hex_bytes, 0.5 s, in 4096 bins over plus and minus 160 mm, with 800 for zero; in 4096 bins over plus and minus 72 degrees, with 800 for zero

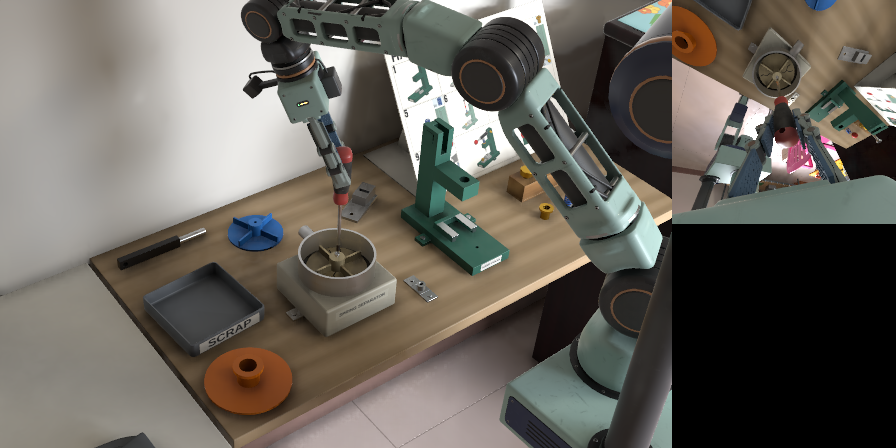R 35 895 1260, 37 93 -2, 3 1 100, 32. Base. Camera 1949, 2 63 78, 100 -3 0

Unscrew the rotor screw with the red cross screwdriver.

7F580881095880AB66FDF800800800
